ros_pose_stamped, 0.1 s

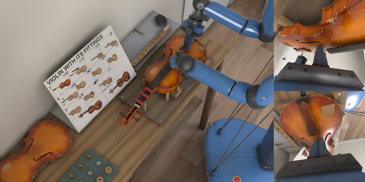R 405 -249 986, 22 30 -93, -80 60 0, 6. L 455 -193 956, 11 -71 -70, 99 15 0, 0. Base. Camera 614 979 2378, 2 -57 -82, -100 0 -2
right_pose: {position: {x: 0.4052, y: -0.2488, z: 0.9860}, orientation: {x: -0.440, y: 0.877, z: 0.087, w: 0.170}}
right_gripper: {position: 0.0063}
left_pose: {position: {x: 0.4552, y: -0.1928, z: 0.9564}, orientation: {x: 0.601, y: 0.698, z: -0.253, w: 0.297}}
left_gripper: {position: 0.0000}
base: {forward: 0.0000, left: 0.0000, turn_left: 0.000}

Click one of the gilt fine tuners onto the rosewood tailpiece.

right_pose: {position: {x: 0.4066, y: -0.2496, z: 0.9824}, orientation: {x: -0.441, y: 0.877, z: 0.085, w: 0.171}}
right_gripper: {position: 0.0003}
left_pose: {position: {x: 0.4540, y: -0.1920, z: 0.9473}, orientation: {x: 0.603, y: 0.701, z: -0.251, w: 0.288}}
